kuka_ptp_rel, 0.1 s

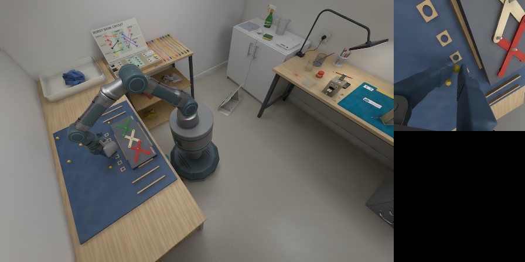R joints 3 33 88 12 71 -52, 579 18 894, -19 21 -96, -66 69 28, 13. Torso joints 48. Base. Camera 406 668 1778, -31 -46 -83, -81 59 -2

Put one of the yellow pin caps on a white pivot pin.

PTP_REL {A1 0.18, A2 -2.80, A3 3.88, A4 0.04, A5 -1.01, A6 -0.39}
GRIP(9.3)
